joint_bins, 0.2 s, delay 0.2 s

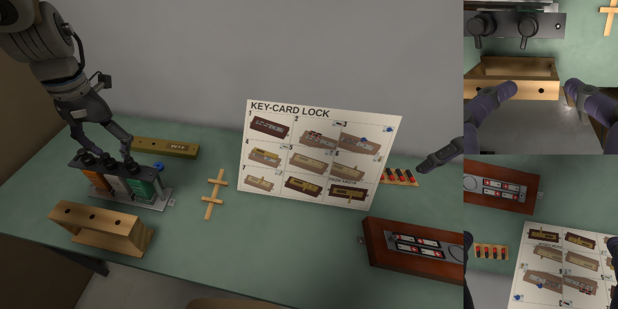R joints -18 138 37 119 -72 43 59, 310 -357 374, 0 0 -100, 0 100 0, 126, tips 0 -74 146, 0 74 147. L joints 128 34 -122 105 -73 28 -119, 389 279 288, 0 0 -100, -10 -99 0, 45, tips 0 31 146, 0 -31 146. Torso joints 616. Base. Head 3 49. Camera 94 3 632, 66 3 -75, 5 -100 0

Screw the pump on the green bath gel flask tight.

done
